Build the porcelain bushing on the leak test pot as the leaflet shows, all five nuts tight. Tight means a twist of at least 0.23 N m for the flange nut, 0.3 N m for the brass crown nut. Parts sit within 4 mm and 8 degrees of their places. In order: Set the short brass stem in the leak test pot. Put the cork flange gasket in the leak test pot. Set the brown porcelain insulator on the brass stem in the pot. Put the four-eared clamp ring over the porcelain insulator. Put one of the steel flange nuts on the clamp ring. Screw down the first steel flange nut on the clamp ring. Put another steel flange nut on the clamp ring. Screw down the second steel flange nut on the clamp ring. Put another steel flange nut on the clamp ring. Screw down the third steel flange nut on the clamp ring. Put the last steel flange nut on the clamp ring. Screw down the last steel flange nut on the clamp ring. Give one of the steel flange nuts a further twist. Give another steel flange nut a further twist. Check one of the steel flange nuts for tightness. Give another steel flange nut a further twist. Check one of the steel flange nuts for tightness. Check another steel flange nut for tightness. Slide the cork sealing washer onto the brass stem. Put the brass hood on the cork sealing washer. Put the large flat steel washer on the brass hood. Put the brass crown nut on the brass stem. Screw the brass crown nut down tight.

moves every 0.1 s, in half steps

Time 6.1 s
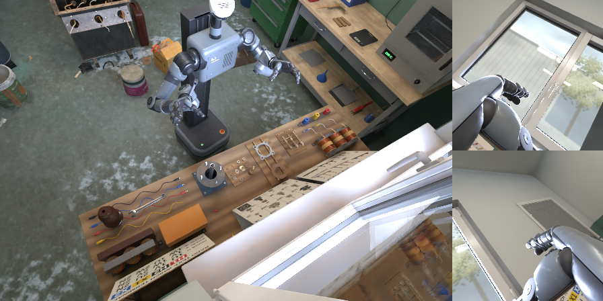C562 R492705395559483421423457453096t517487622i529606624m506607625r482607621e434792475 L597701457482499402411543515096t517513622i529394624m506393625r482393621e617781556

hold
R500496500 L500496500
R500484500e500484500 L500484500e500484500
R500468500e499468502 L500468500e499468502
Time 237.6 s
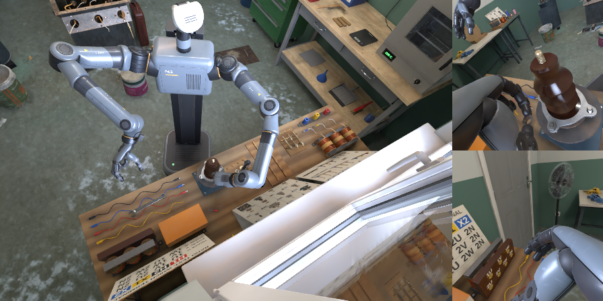C562 R428754348535577447416500445071t517502624i528591625m506591624r487540566e369678431 L530783355502599514599501483005t517469607i525441609m506455564r487458557e579713419

L435488496500534500500
L436496502500534500500
L438510508500534500500
L444522514500536500500
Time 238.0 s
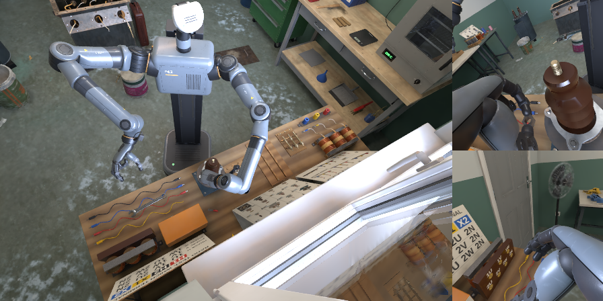C562 R428755347535577447416500445071t517502624i528591625m506591624r487540566e369678431 L516782355505599513591501458005t517469607i525441609m506455564r487458557e568715411

L450538526500536500500
L453550533500534500500
L460558536500532500500
L469560534500530500500
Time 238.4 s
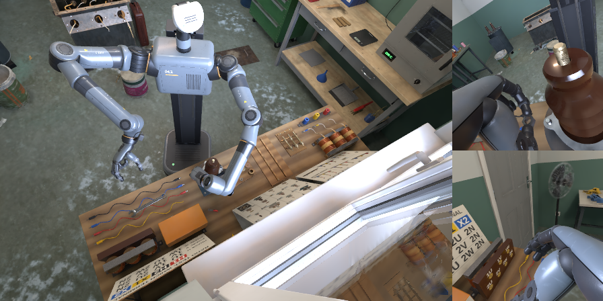C562 R428754348535577447416500445071t517502624i528591625m506591624r487540566e369678431 L506792361509599512577501436005t517469607i525441609m506455564r487458557e559719407

L488550528498520499500
L506536519i500506496r500499499
L513518509
hold
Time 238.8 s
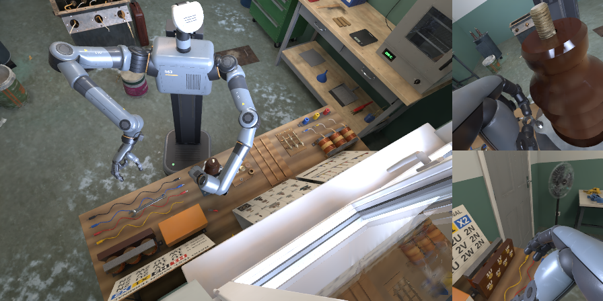C562 R428754348535577447416500445071t517502624i528591625m506591624r487540566e369678431 L505801366510599510571500430005t517469607i525441609m506455564r486457556e558723408

L500500500
hold
hold
hold
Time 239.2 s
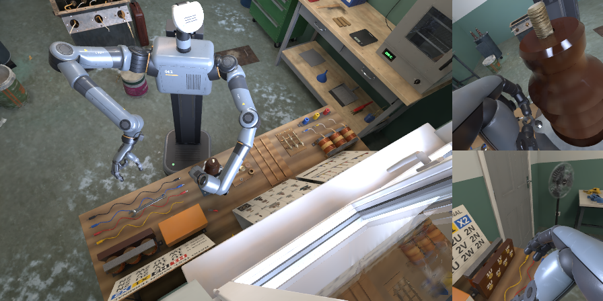C562 R428755348535577447416500445071t517502624i528591625m506591624r487540566e369678431 L505801366510599510571500430005t517469607i525441609m506455564r486457556e558723408

L502502501
L502506504
L501508506501500498500e497496498
L503508507
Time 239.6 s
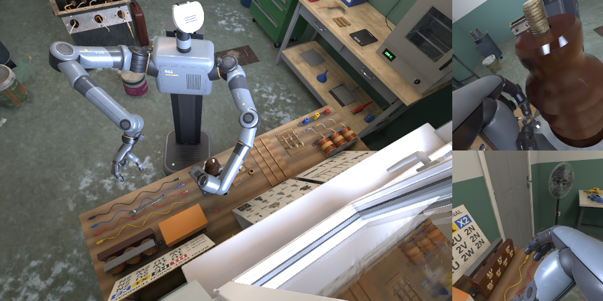C562 R428754348535577447416500445071t517502624i528591625m506591624r487540566e369678431 L506802366510599511571500430005t517469607i525441609m506455564r486457556e558723408

L502508504500500497500
L502512504
L500512503
L502512501
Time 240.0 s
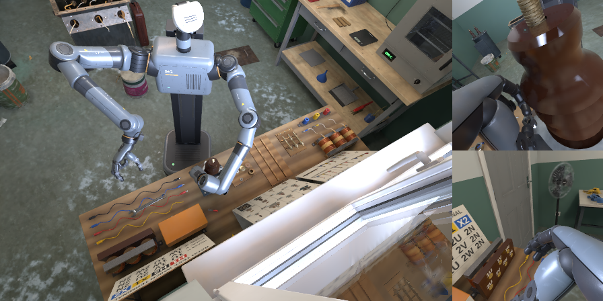C562 R428754348535577447416500445071t517502624i528591625m506591624r487540566e369678431 L506804367512599510571499430005t517469607i525441609m506455564r486457556e558723408

L502510501
L500508500501500498500
L500498500500500500500
hold
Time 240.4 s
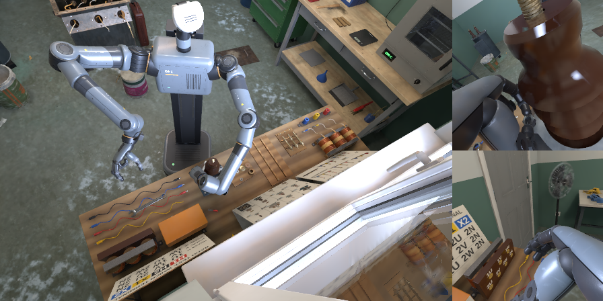C562 R428754348535577447416500445071t517502624i528591625m506591624r487540566e369678431 L506805367512599511571499430005t517470607i525442608m506455564r486457556e557724408

L500498500500500500500
L500500500
hold
hold
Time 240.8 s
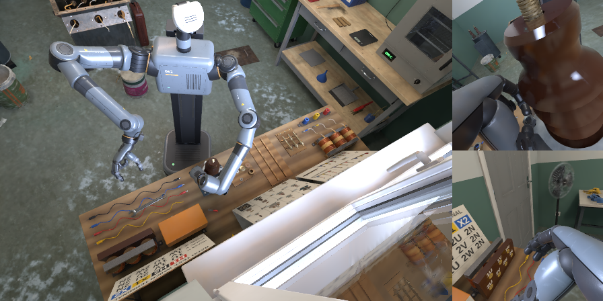C562 R428754348535577447416500445071t517502624i528591625m506591624r487540566e369678431 L506805367512599511571499430005t517469607i525441608m506455564r486457556e558724408

L500502500500504500500
L500502500500510500500t502496499i500504498
L500502500501520498500
L500502503501528498500t501495499i499505498
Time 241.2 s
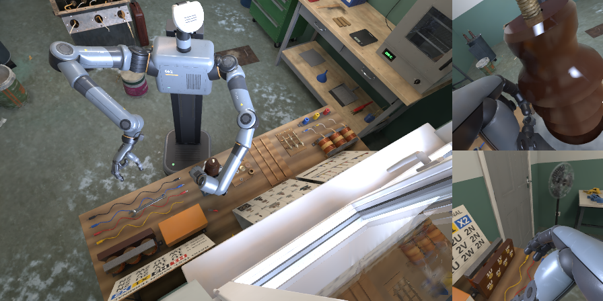C562 R428754348535577447416500445071t517502624i528591625m506591624r487540566e369678431 L506805367513599510565499424005t518470607i525441608m506455564r486457556e555724407

L500502503500532500500
L501502503500530500500t501494498i500506498
L502498501500518500500
L500494500
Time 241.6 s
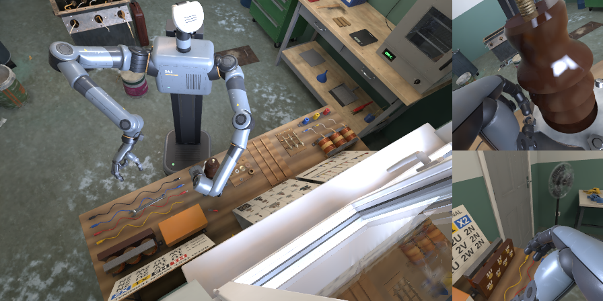C562 R428754348535577447416500445071t517502624i528591625m506591624r487540566e369678431 L506805367514599507549499413005t518469607i525441609m506455564r486457556e551723405

L500494500t501495498
hold
Lt501494498
hold
Lt501496498i500505497
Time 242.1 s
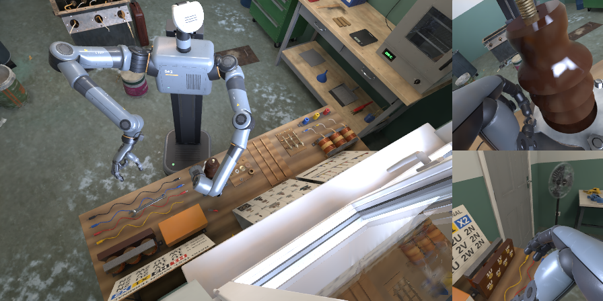C562 R428754348535577447416500445071t517502624i528591625m506591624r487540566e369678431 L506804367515599507549499413005t518469607i525441609m506455564r486457556e551723405

Lt500499499i500502499
Lt500501500i500499500
Lt500502500
Lt500502500i500498500
Lt500503500i500497500
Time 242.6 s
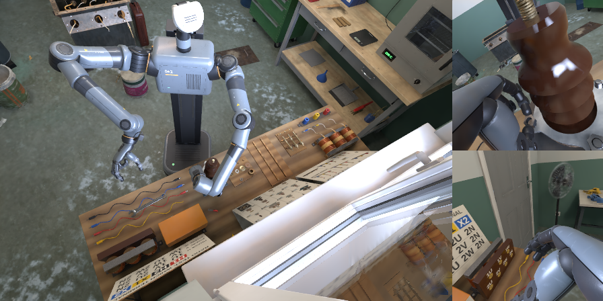C562 R428754348535577447416500445071t517502624i528591625m506591624r487540566e369678431 L506804367515599507549499413008t517471607i525439609m506455564r486457556e551723405

Lt500504500i500496500
Lt500501500i500495500m500501503r500501503
Lm500500506r500502506
Lm500500506r500503507
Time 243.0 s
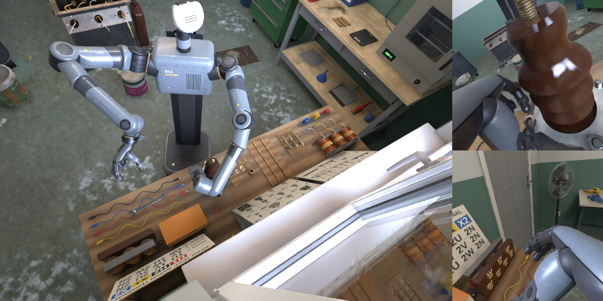C562 R428754348535577447416500445071t517502624i528591625m506591624r487540566e369678431 L506804367515599507549499413012t517473607i526434609m506456568r487459560e551723405

Lm500500506r500501506
L500500500501496498500m500501505r500500504
L501498498502494494500m500501504r500500503
L504498498503492492500
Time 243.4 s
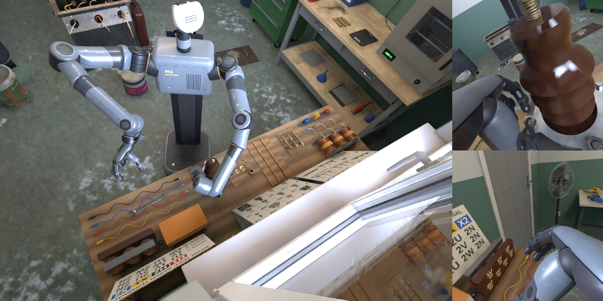C562 R428754348535577447416500445071t517502624i528591625m506591624r487540566e369678431 L506804367517598509551499414011t518473607i526434609m506457574r487460566e550723405

L502500494502492494500
L494500477
L489500463
L495500479500500500500i500501499
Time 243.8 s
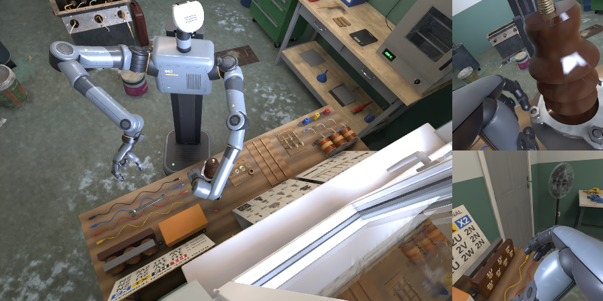C562 R428754348535577447416500445071t517502624i528591625m506591624r487540566e369678431 L505804363518598510554499416013t517473607i526431610m506457574r487460566e544725404

L508502506i500504498
L520502516i500504498
L531500512
L533500501i500505499
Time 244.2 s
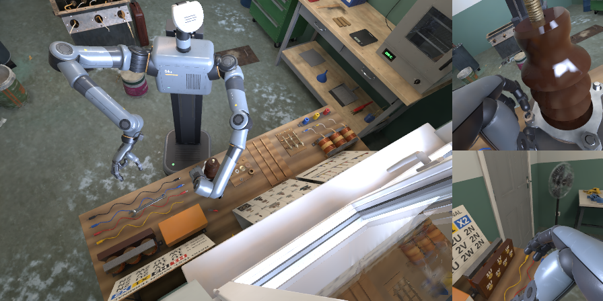C562 R428754348535577446416500445071t517502624i528591625m506591624r487540566e369678431 L508803365518598510554499416013t517473607i526431609m506457574r487460566e548724405

L529502496
L508504523i500506498
L486504551i500505499
L480500535i500501500
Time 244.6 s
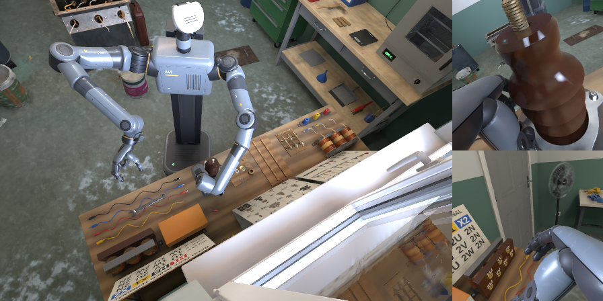C562 R428755347535577447416500445071t517502624i528591625m506591624r487540566e369678431 L509804371519598510554498416010t518473607i525437608m506457574r487460566e555722406

L483496500i500498501m500500501
L479498485
L471500485t498499500
R497502498 L463502496i500499500
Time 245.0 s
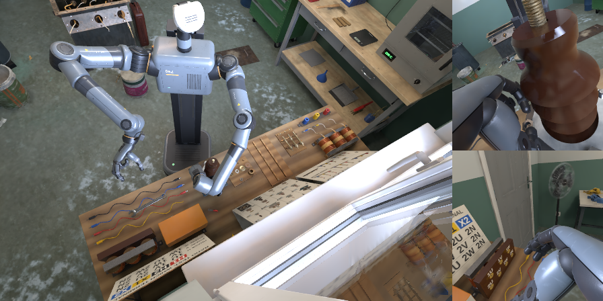C562 R429754347535577447416500445071t517502624i528591625m506591624r487540566e369678431 L505804369518598510555498416012t519475608i526435609m506457575r487460566e551723406

L466502503t496498499
L489502480t497497499
L514500451t499497498
R502498501 L524500468t500499499
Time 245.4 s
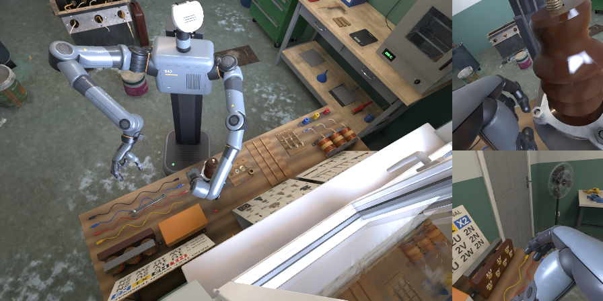C562 R428754348535577446416500445071t517502624i528591625m506591624r487540566e368678432 L504804363519598510554499416010t516472607i526435609m506457575r487460566e544726404

L519502504t501500500
L523502516
R506498502 L536500515i500499501
L543500505t501501500
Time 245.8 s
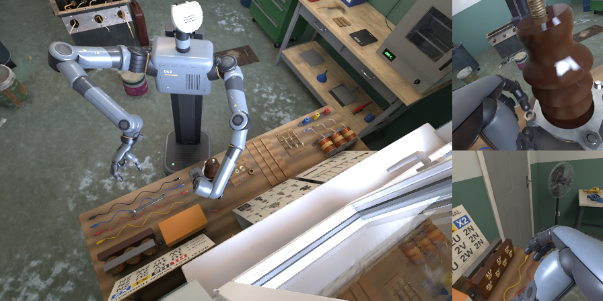C562 R428754348535577447416500445071t517502624i528591625m506591624r487540566e369678431 L508804365519598510554498416012t517472608i526431610m506457575r487460566e548724405

L534502499500500500500i500503499
R502502497 L510506524i500505499
L481504552
R494500501 L476498534
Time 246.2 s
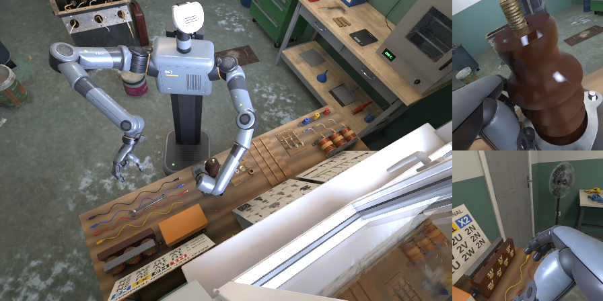C562 R429755347535577447416500445071t517502624i528591625m506591624r487540566e369678431 L509805371519598510554499416011t517473607i526435609m506457575r487460566e555723407

L481496499i500499500
R498498503 L479498485i500499500
L470500487t499498500
L465500498t497497499
